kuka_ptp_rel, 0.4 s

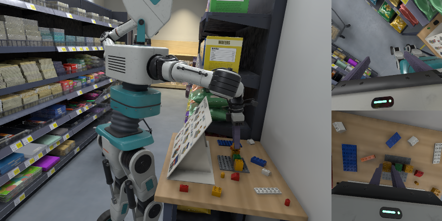R joints 97 98 -113 124 -109 75 -103, 317 -461 81, 10 -10 -99, -74 -67 0, 31. L joints 139 66 -90 121 133 -115 65, 270 280 409, 0 0 -100, 0 -100 0, 128. Torso joints 396. Base. Camera -581 -958 520, 63 72 -29, 76 -65 5

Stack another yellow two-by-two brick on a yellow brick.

R: PTP_REL {A1 -0.59, A2 0.08, A3 -0.35, A4 0.03, A5 -0.55, A6 -0.79, A7 0.19}
R: GRIP(0.2)
